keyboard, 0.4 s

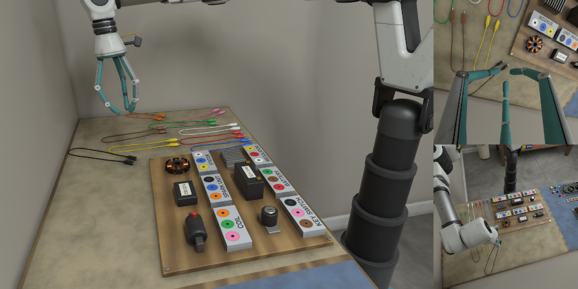R -259 318 876, 15 99 -8, 8 -10 -99, 28, tips 0 -22 199, 15 9 200, -19 11 199. Base. Camera 474, 0 44 90, 100 0 0

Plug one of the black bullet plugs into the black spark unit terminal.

> a1 w2 i1 e1
